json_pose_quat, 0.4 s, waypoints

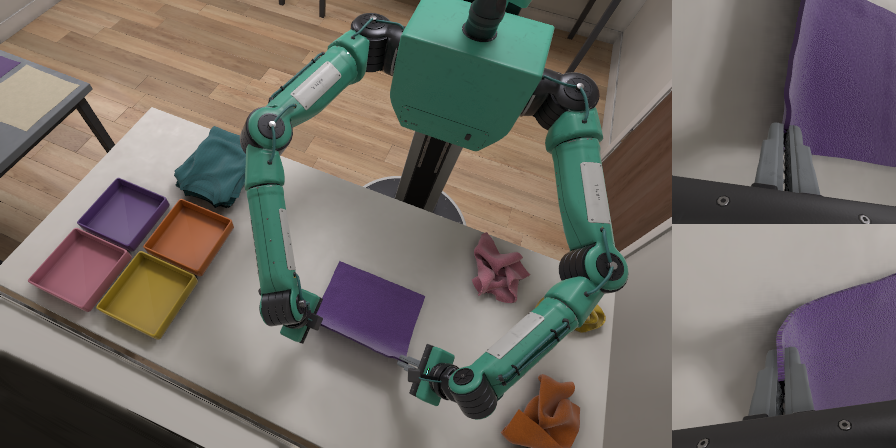R 711 -113 56, -24 24 -94, -97 1 25, 3. L 718 121 81, -21 -56 -80, -97 0 25, 3. Base. Camera 972 13 1049, -47 -17 -86, -40 92 4
{"right": {"position": [0.711, -0.113, 0.056], "rotation": [0.004, 0.681, -0.711, -0.175], "gripper": 0.003}, "left": {"position": [0.718, 0.121, 0.081], "rotation": [0.292, 0.696, -0.645, 0.120], "gripper": 0.003}, "base": [0.000, 0.000, 0.000]}

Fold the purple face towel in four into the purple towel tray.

{"right": {"position": [0.697, -0.113, 0.071], "rotation": [-0.019, 0.686, -0.711, -0.153]}, "left": {"position": [0.702, 0.121, 0.098], "rotation": [0.272, 0.690, -0.654, 0.146]}}
